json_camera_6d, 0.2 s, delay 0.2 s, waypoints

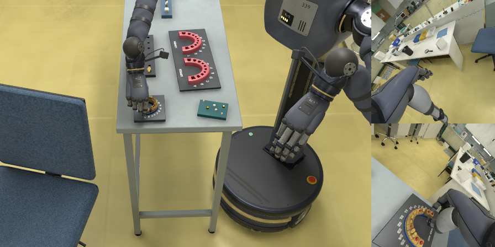R -148 -49 1557, -1 68 73, 14 72 -68, 5, tips 15 33 124, 16 62 126, 7 44 69, -10 41 61, -21 40 56. L 261 37 1103, -3 66 75, 73 -50 47, 96, tips 15 12 123, 21 -106 124, 4 -106 125, -13 -107 122, -28 -104 102. Base. Camera 1178, 3 -66 -75
{"right": {"position": [-0.148, -0.049, 1.557], "rotation": [0.990, -0.094, 0.105, 0.140, 0.723, -0.676], "gripper": 0.005, "thumb": [0.015, 0.033, 0.124], "index": [0.016, 0.062, 0.126], "middle": [0.007, 0.044, 0.069], "ring": [-0.010, 0.041, 0.061], "little": [-0.021, 0.040, 0.056]}, "left": {"position": [0.261, 0.037, 1.103], "rotation": [-0.687, -0.560, 0.463, 0.726, -0.502, 0.470], "gripper": 0.096, "thumb": [0.015, 0.012, 0.123], "index": [0.021, -0.106, 0.124], "middle": [0.004, -0.106, 0.125], "ring": [-0.013, -0.107, 0.122], "little": [-0.028, -0.104, 0.102]}, "base": [0.000, 0.000, 0.000]}

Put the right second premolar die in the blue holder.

{"right": {"position": [-0.148, -0.049, 1.557], "rotation": [0.991, -0.091, 0.102, 0.136, 0.729, -0.671], "gripper": 0.011, "thumb": [0.015, 0.029, 0.124], "index": [0.015, 0.066, 0.126], "middle": [0.007, 0.043, 0.073], "ring": [-0.010, 0.041, 0.063], "little": [-0.021, 0.040, 0.057]}, "left": {"position": [0.259, 0.036, 1.103], "rotation": [-0.687, -0.560, 0.463, 0.726, -0.502, 0.470], "gripper": 0.096, "thumb": [0.015, 0.012, 0.123], "index": [0.021, -0.106, 0.124], "middle": [0.004, -0.106, 0.125], "ring": [-0.013, -0.107, 0.122], "little": [-0.028, -0.104, 0.102]}, "base": [0.000, 0.000, 0.000]}
